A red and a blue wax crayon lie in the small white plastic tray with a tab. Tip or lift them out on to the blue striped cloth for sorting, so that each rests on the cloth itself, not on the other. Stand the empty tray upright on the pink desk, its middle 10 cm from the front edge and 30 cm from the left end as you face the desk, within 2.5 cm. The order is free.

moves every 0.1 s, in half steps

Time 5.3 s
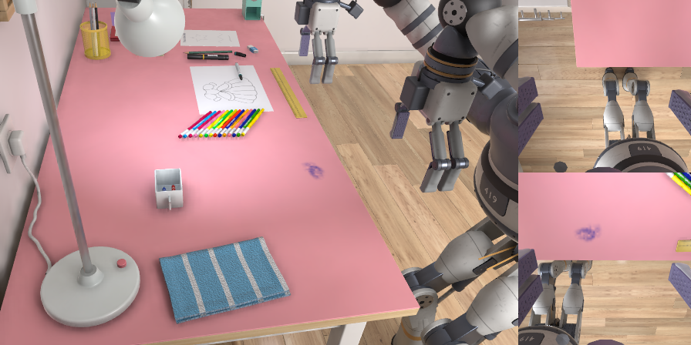C537 R540600473500600500481500598120e585568518 L570595387500600500481500598120e614562342

R500500500500500500497
R485508490499500506500 L501500488
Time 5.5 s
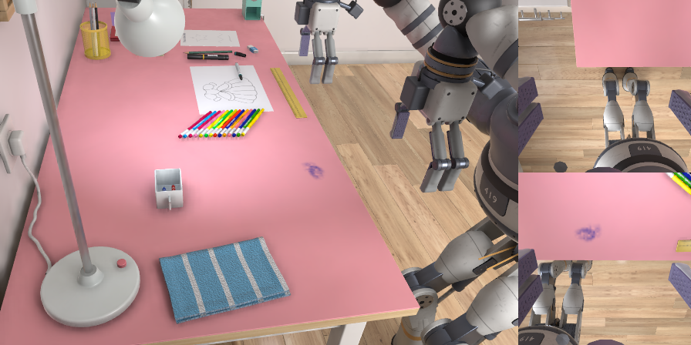C537 R540600473500600500481500598120e585568518 L570595387500600500481500598120e614562342

R463520474496500519494 L503502470500500502500
R446534459495500527500 L505504447499500506500
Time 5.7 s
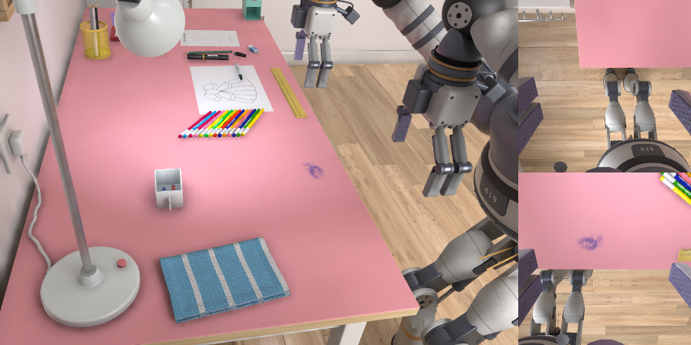C537 R536602470494600499481500598120e584568517 L571595383499600500481500598120e615563340

R437540452493500533500 L507504433499500508500
R428544449494500535495 L508502425499500508500
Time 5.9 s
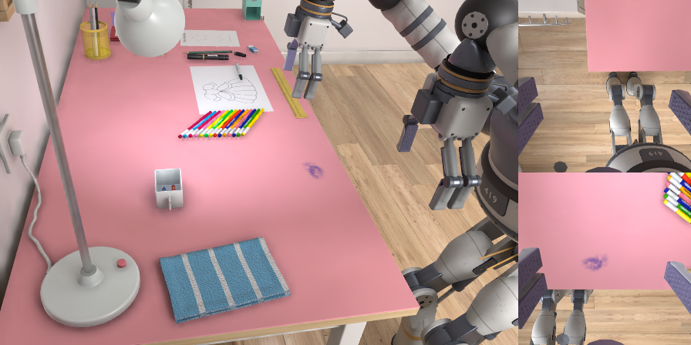C537 R530606466483599497482500598112e583569516 L571595377496600500481500598120e618564336

R424546447494500535495e481520490 L508502417499500508500e535524448
R422550448494498535500e477524488 L509504413497500506500e535528450
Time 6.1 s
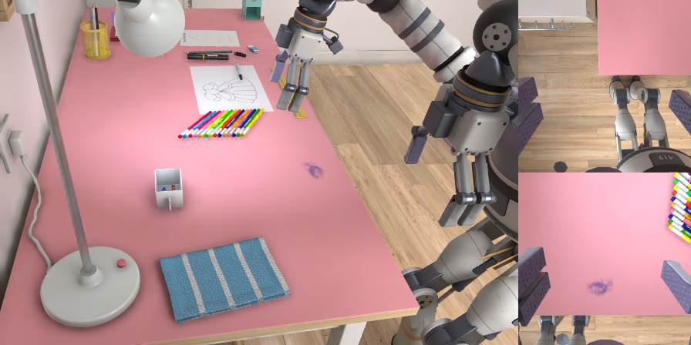C537 R525610462476597496482499598109e581570514 L572595371494600500481499598120e622566331

R422552448492498535500e477526488 L509506409497500508500e539530450
R418554448492498535500e476526482 L510504406497500508500e541530454
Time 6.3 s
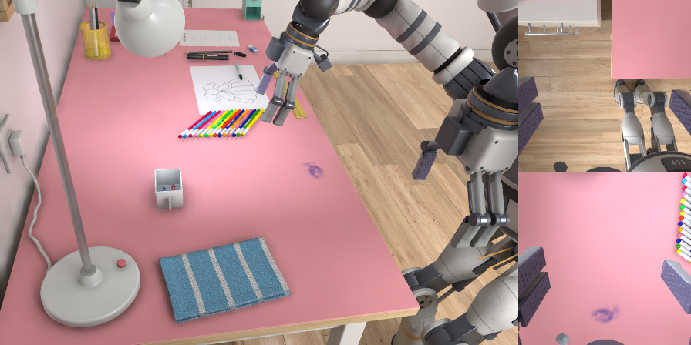C537 R515616456463593493481499598109e579572513 L573596360490600499481499598120e626569326

R418554448492500535500e474528479 L509504409497500508500
R414558449494500535500 L509504413497498508500
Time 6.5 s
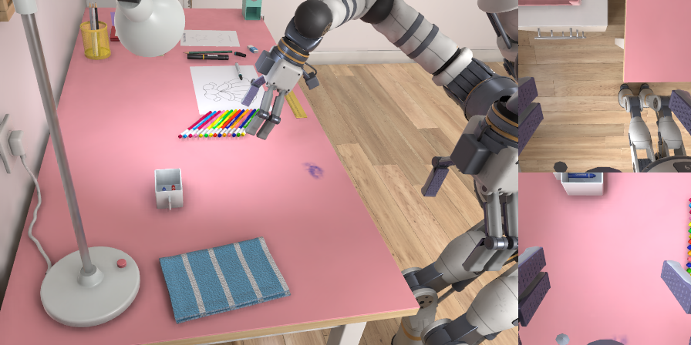C537 R508621451454588492482500598109e576575510 L574596351488599499481499598120e630572322

R414560451494500535500 L508504419497498508500
R419558452493498531500 L507504429497500506500
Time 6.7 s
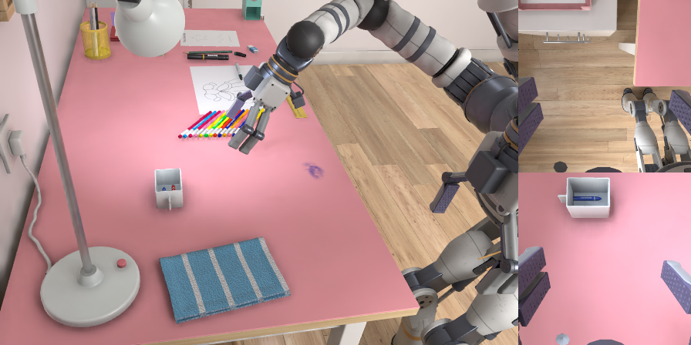C537 R500627447445583491482499598109e573578507 L575597344485599498481499598120e634574318

R421558456493498529500 L506502437496500504500
R425556459495498527500e472544461 L504502457
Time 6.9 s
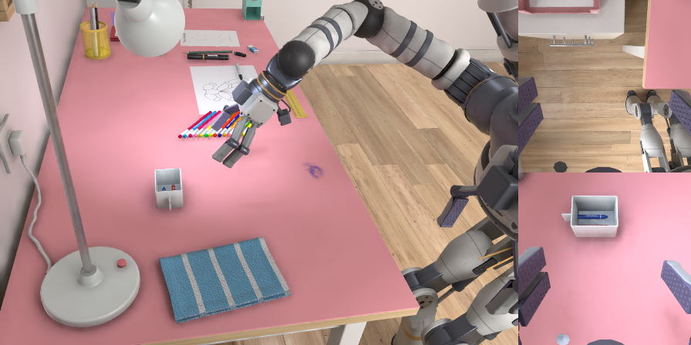C537 R492632442438578489481500598109e570581503 L576597338484599497481500598120e636576316

R428554463495498525500 L502500480498500502500
R447542471496498519500 L501500494
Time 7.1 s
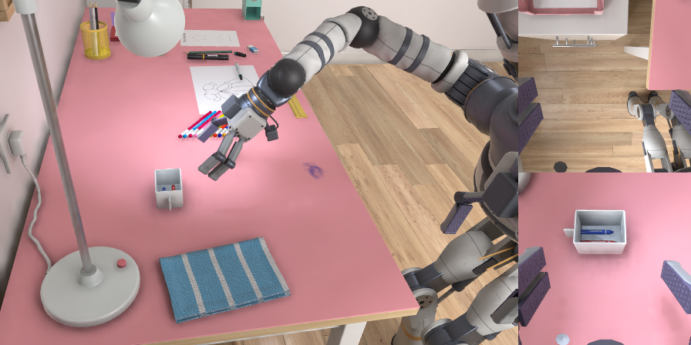C537 R487636440434574488481499598109e568585498 L576597337483599497481500598120e637577316

R470522485497500512500
hold
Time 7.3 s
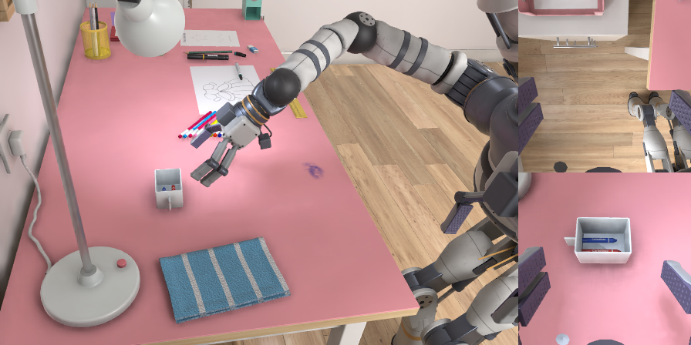C537 R483639438431571487481500598109e567588496 L576597337483598497481500598120e637577316

hold
hold
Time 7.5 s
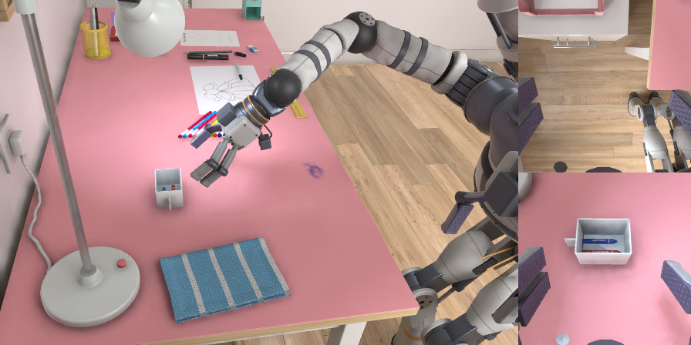C537 R484639438431571487481500598109e567588496 L576597337483598497481500598120e637577316

R488522497498500500500
R475544495498500500497
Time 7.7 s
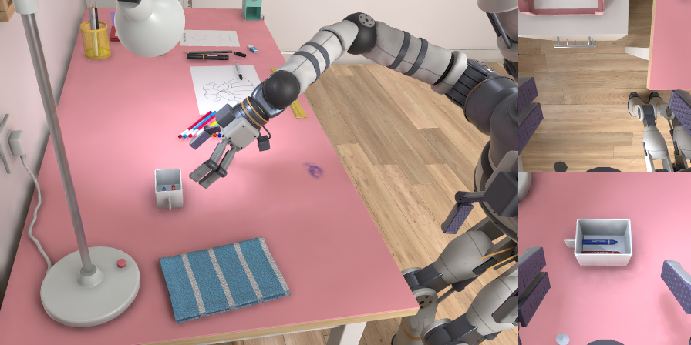C537 R482641437431571487481500598109e567588496 L576597337483598497481500598120e637577316

R465558492
R463552492500500502493
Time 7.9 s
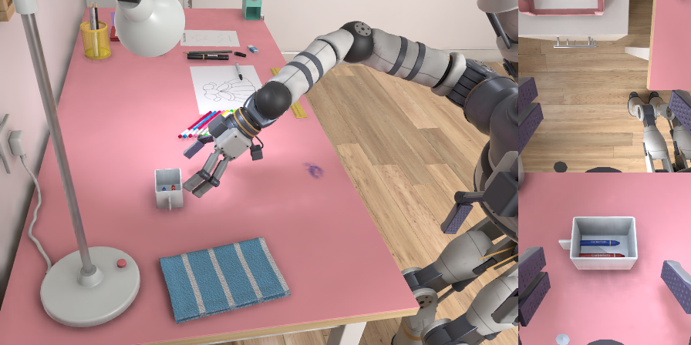C537 R479646437431571487481500598109e565592493 L576597337483598497481500598120e637577316

R465540494
R471530495
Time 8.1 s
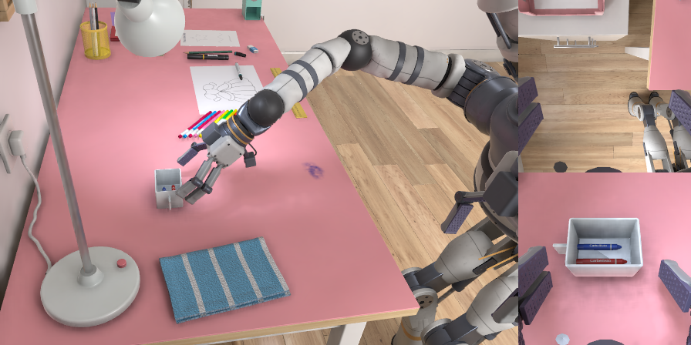C537 R476650436431571487481500598102e564595490 L576597337483598497481500598120e637577316

R481518496
hold
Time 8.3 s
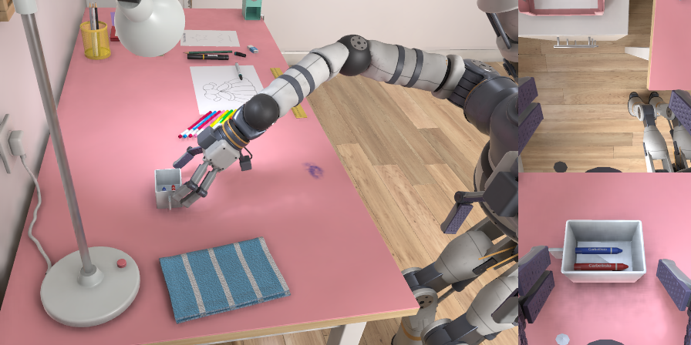C537 R474652436430571487481500598102e564597488 L576597337483598497481500598120e637577316

hold
hold
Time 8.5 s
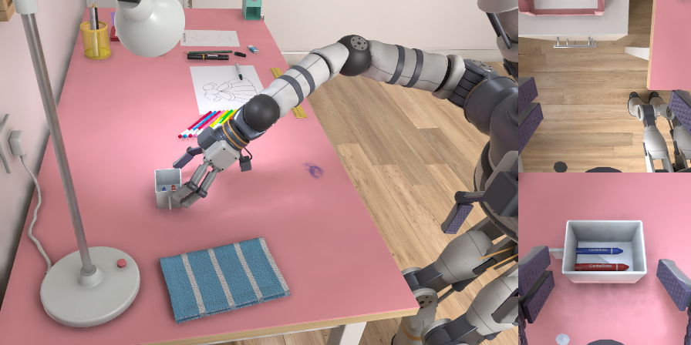C537 R474652436430570487481500598102e564598487 L576597337483598497481500598120e637577316

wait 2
R500500500500500500464
hold
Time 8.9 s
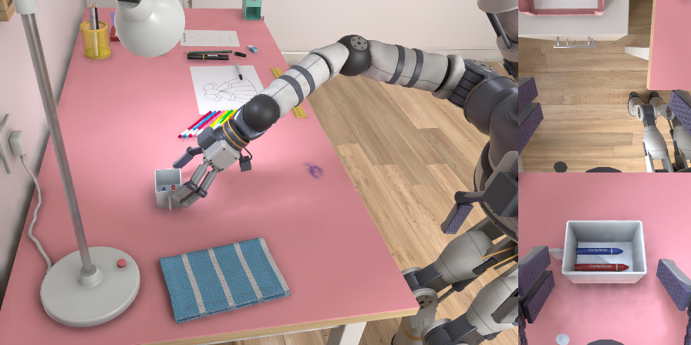C537 R474652436430570487481500598102e564597487 L576597337483598497481500598120e637577316

hold
hold
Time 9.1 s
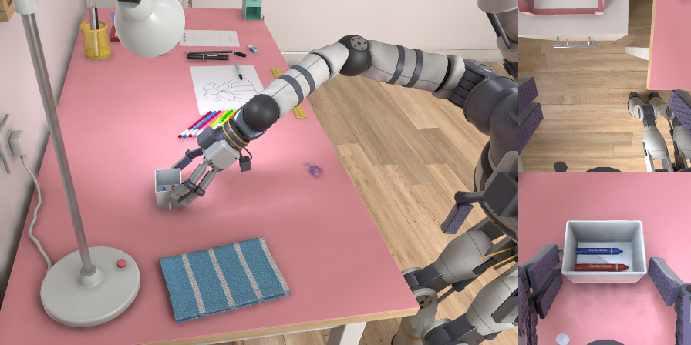C537 R474652436430570487481500598076e564597487 L576597337483598497481500598120e637577316

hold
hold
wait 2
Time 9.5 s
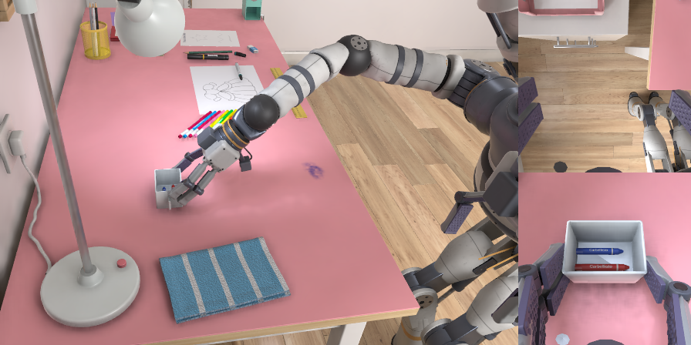C537 R474652436430570487481500598074e564597487 L576597337483598497481500598120e637577316

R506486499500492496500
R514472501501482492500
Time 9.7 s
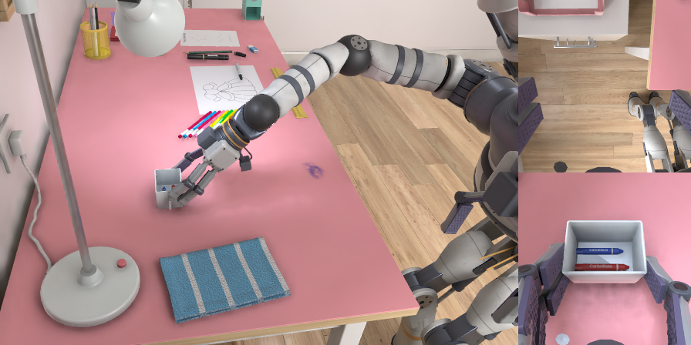C537 R474651436431571486480500598074e564597488 L576597337483598497481500598120e637577316

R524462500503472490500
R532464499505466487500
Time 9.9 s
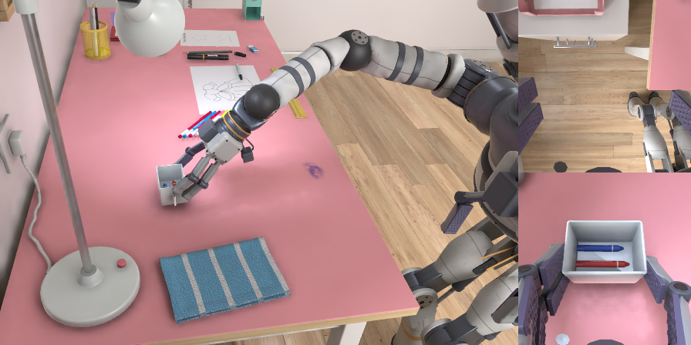C537 R476648436434573481472500596075e564595491 L576597337483598497481500598120e637577316

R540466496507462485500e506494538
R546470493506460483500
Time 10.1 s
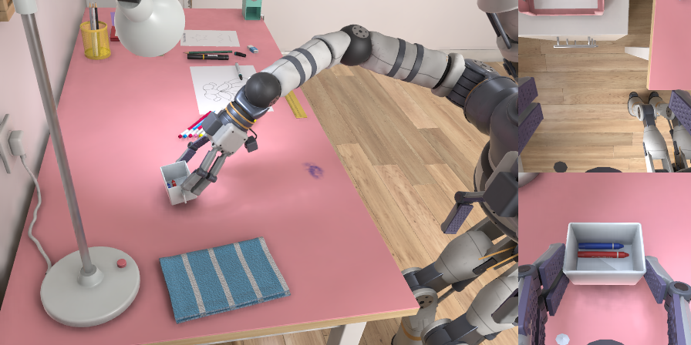C537 R480644435440576475461500592075e565594494 L576597337483598497481500598120e637577316

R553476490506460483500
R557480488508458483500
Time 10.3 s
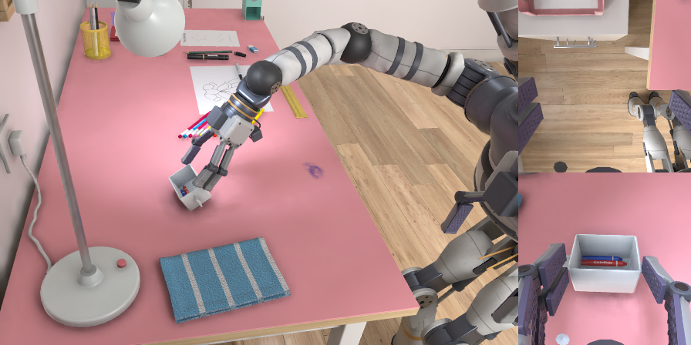C537 R483642435446579471452500588076e565594497 L576597337483598497481500598120e637577315

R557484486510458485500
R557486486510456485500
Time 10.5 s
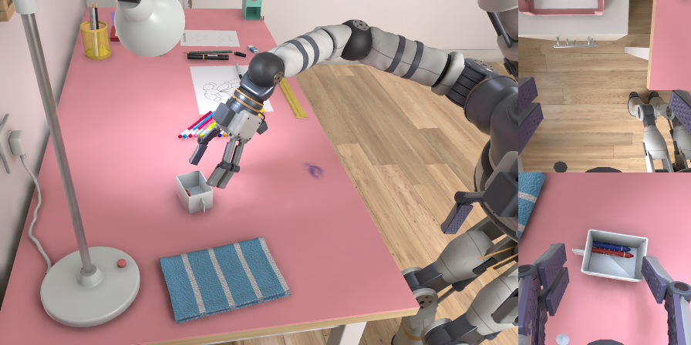C537 R490640433456583465438500579075e566593499 L576597337483598497481500598120e637577315

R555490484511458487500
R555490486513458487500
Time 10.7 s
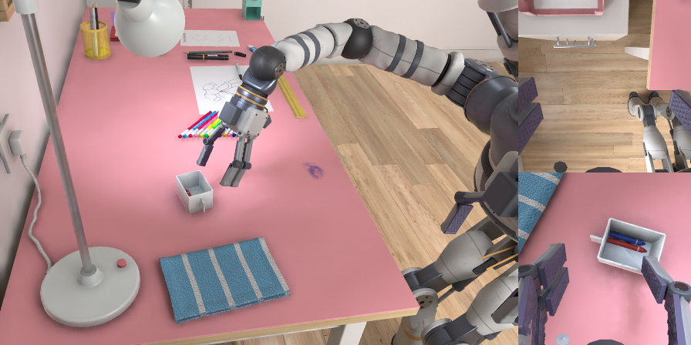C537 R495639432464586463428500569074e566592499 L576597337483598497481500598120e637577315

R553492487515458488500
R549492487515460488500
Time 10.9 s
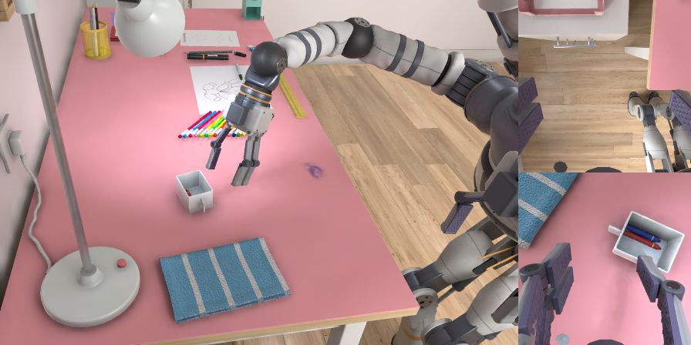C537 R500638431472588463419500559066e566591498 L576597337483598497481500598120e637577315

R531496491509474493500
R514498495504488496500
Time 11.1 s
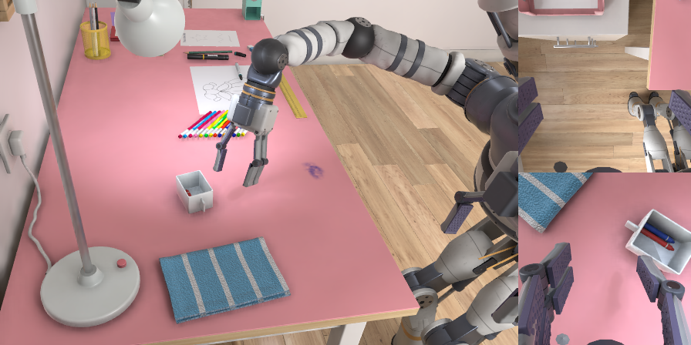C537 R504637430478590463414500550066e566591497 L576597337483598497481500598120e637577315

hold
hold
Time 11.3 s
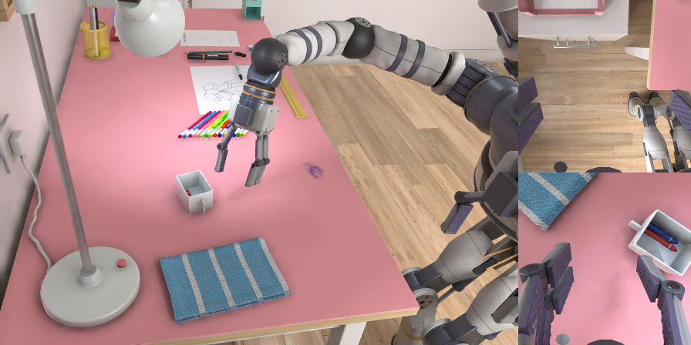C537 R504637430479591463413500549066e566591496 L576597337483598497481500598120e637577315

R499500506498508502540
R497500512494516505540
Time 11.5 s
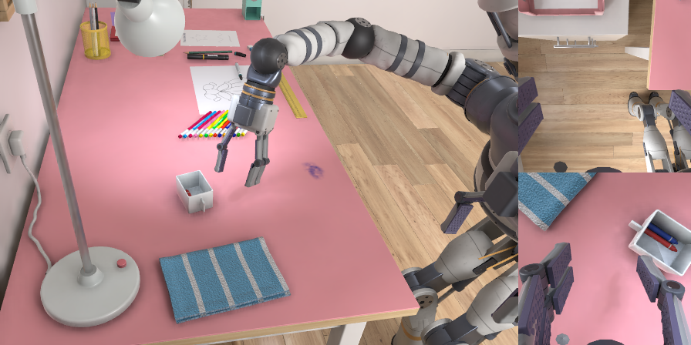C537 R504637430479591463414500550066e566591497 L576597337483598497481500598120e637577315

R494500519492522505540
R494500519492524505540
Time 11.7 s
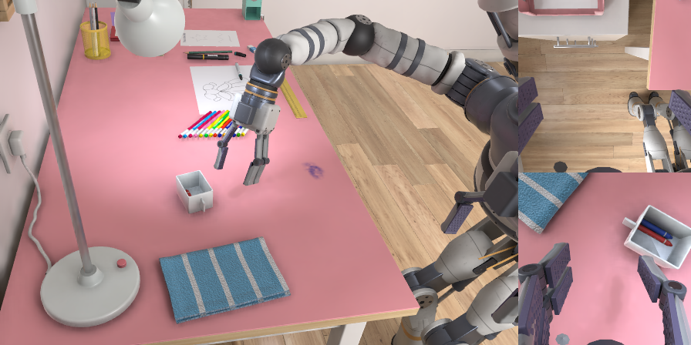C537 R504637431475589463417500556075e567590500 L576597337483598497481500598120e637577315

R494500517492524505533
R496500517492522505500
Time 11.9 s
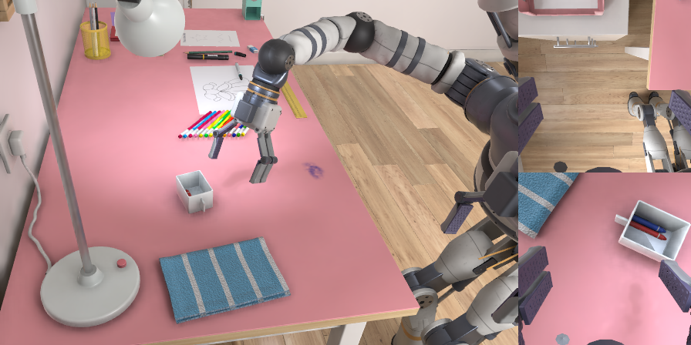C537 R503637433470588463422500563106e567590503 L576597337483598497481500598120e637577315

R494500517495522507500
R492502517495522507500
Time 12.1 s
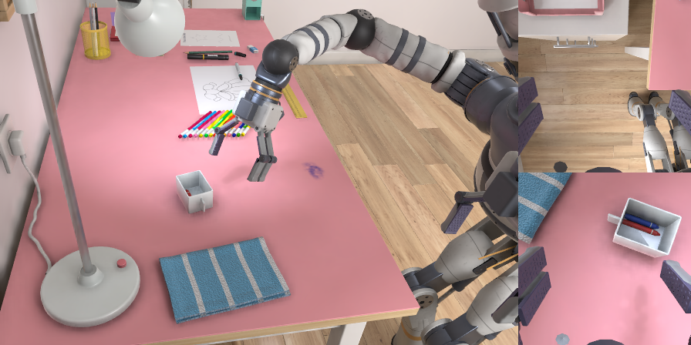C537 R502637435466586463427500568108e568589505 L576597337483598497481500598120e637577315

R491500513495524507500
R491502515493524507500
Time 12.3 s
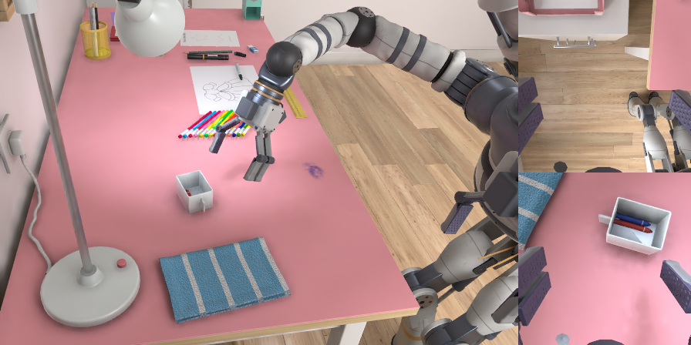C537 R502638436462585464431500572108e569588507 L576597337483598497481500598120e637577315

R489502513495524507500
R487504513495524507500e503500510
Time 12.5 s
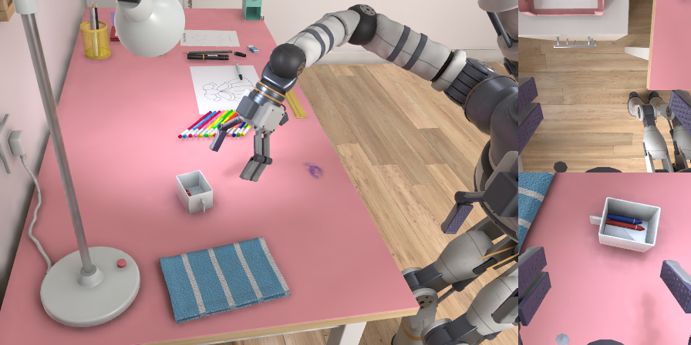C537 R501638437457584466437500578108e570587508 L576597337483598497481500598120e637577315

R483504510495526509500
R479510510495524509500
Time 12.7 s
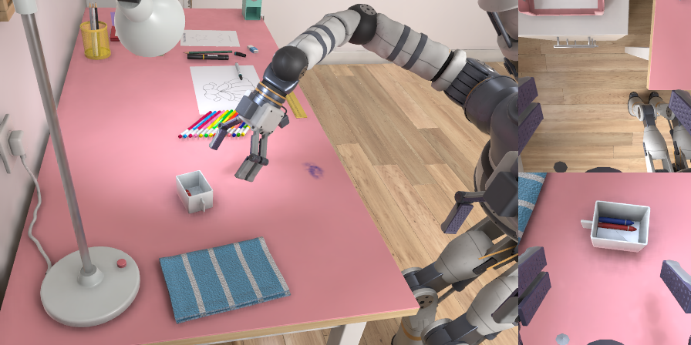C537 R499638438451582469446500584108e570587509 L576597337483598497481500598120e638577315

R468524503497520506500
R460536498496516504500
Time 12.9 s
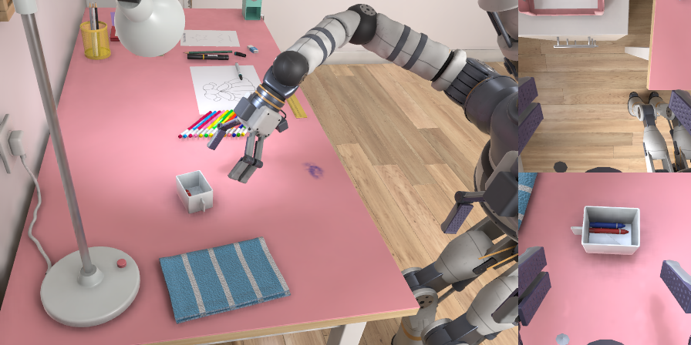C537 R496640439447580471452500588108e569588508 L576597337483598497481500598120e638577315

R459550490498510504500
R465552488500504502494
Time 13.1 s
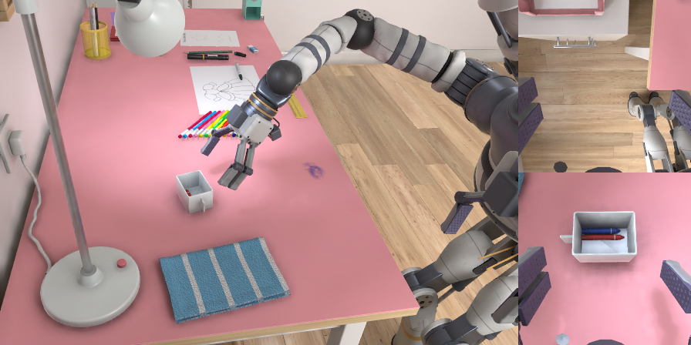C537 R492644438445579473456500590108e568590505 L576597337483598497481500598120e638577315

R472546487500500502500
R479536488
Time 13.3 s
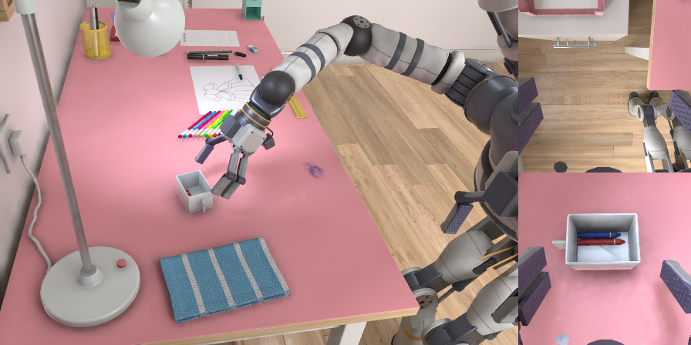C537 R489649437445579473456500590108e566592501 L576597337483598497481500598120e638577315

R487520493
hold
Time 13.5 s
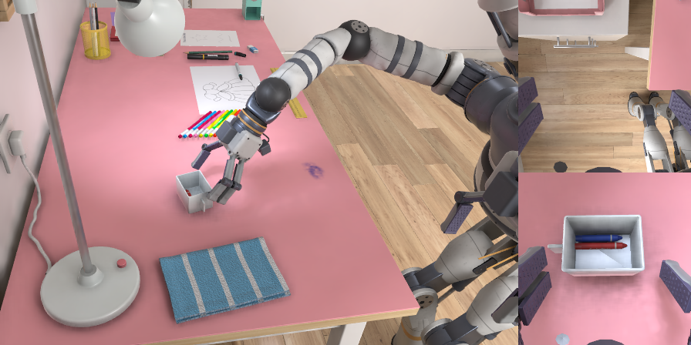C537 R488651436445579473456500590103e566594500 L576597337483598497481500598120e638577315

hold
R500500500
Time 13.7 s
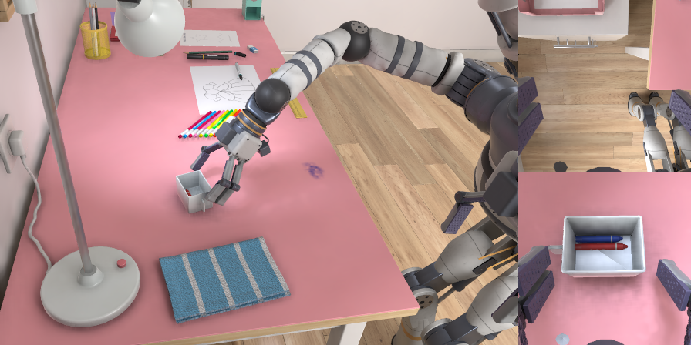C537 R488651436445579473456500590102e566594500 L576597337483598497481500598120e638577315

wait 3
R500500500500500500464
hold
hold
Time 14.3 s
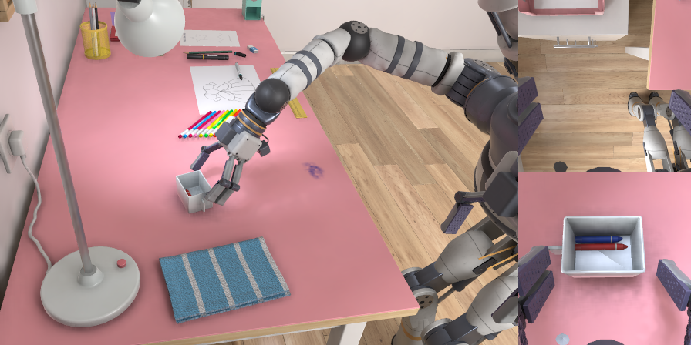C537 R488651436445579473456500590102e566594500 L576597337483598497481500598120e638577315

hold
hold
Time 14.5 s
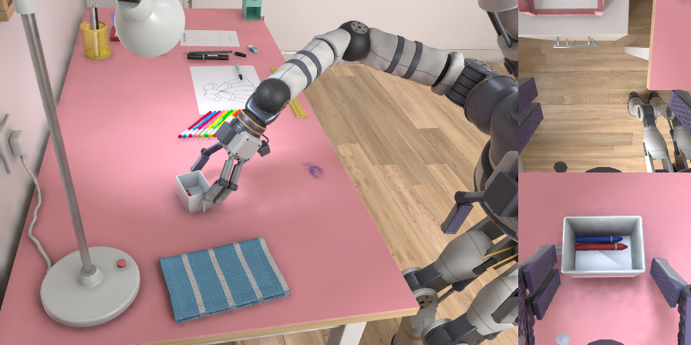C537 R488651436445579473456500590081e566594500 L576597337483598497481500598120e638577315

hold
hold
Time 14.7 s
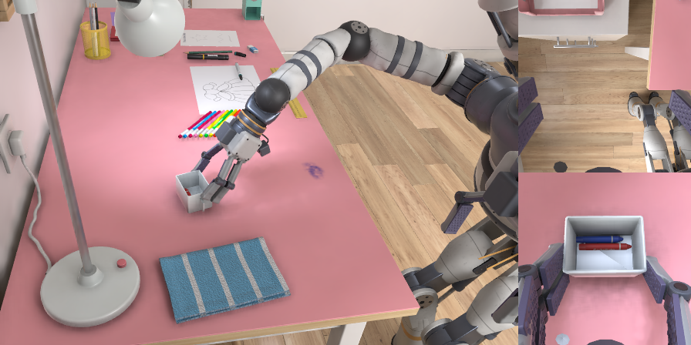C537 R488651436445579473456500590075e566594500 L576597337483598497481500598120e638577315

hold
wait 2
R506488499502492496500
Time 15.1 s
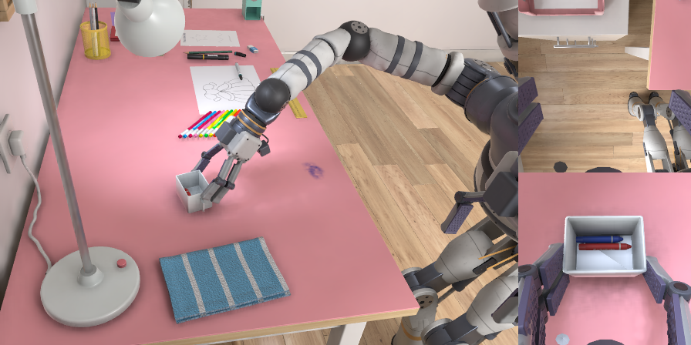C537 R488651436445579473456500590075e566594500 L576597337483598497481500598120e638577315

R512474499503482494500
R518460498507472489500
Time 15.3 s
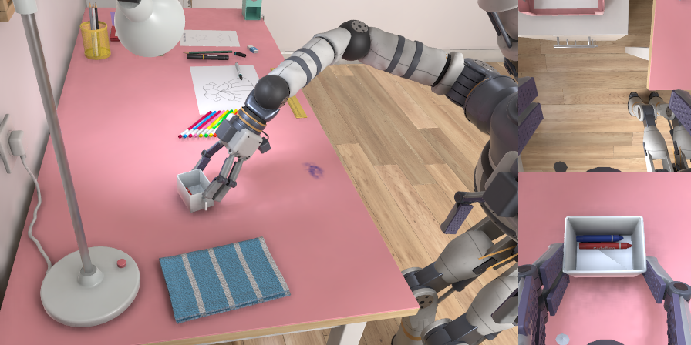C537 R489649436448580471451500587075e566593500 L576597337483598497481500598120e637577315

R524460498509468487500
R531464493511464487500e500498498
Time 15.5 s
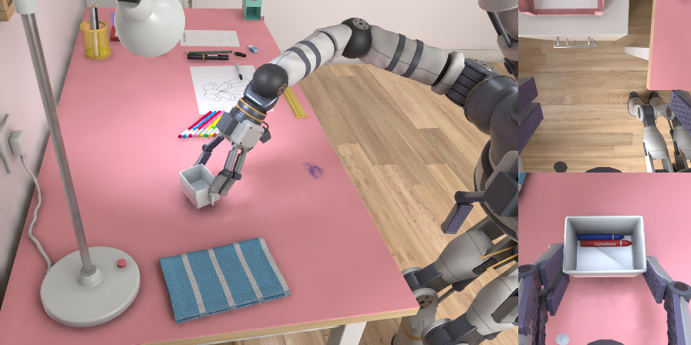C537 R491646436454583468443500582075e566592501 L576597337483598497481500598120e638577315

R537470490511462487500
R543476488511460487500
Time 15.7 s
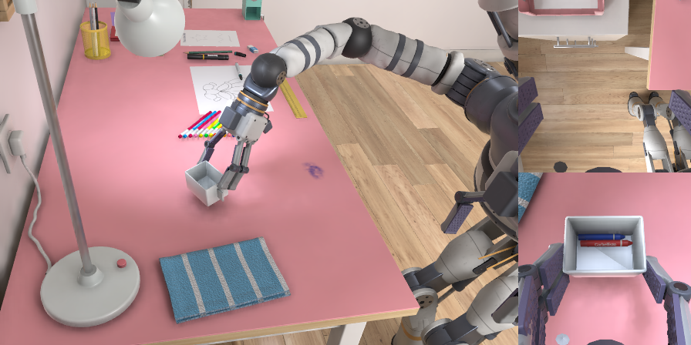C537 R493643435459585466435499576075e566592501 L576597337483598497481500598120e638577315

R543482486513460487500
R543484484515460488500
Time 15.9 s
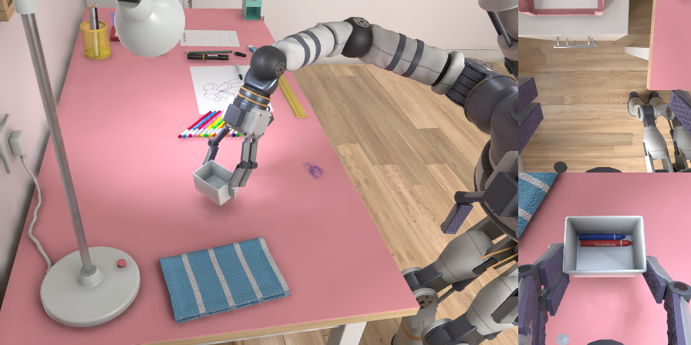C537 R498641434469588465424500565075e566592500 L576597337483598497481500598120e638577315

R540486482515462488500
R541488484515462490500
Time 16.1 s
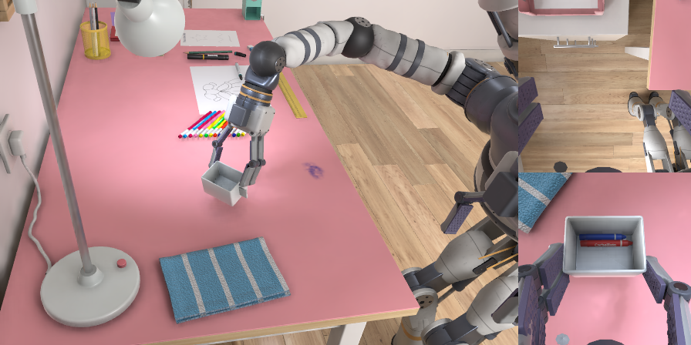C537 R502639432477591466416500555075e566591497 L576597337483598497481500598120e638577315

R539490484515462490500
R539490484517460492500
